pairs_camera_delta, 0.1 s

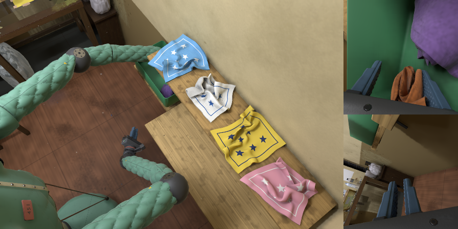R -221 93 1483, 10 -79 60, 65 51 56, 12. L 54 -161 1469, 38 89 24, -27 -14 95, 65. Base. Camera 2079, -2 -43 -90

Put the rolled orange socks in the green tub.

R: position x=+0 y=+0 z=-1 | L: position x=-5 y=-1 z=-2 | base forward=+0 left=+0 turn_left=+0.0
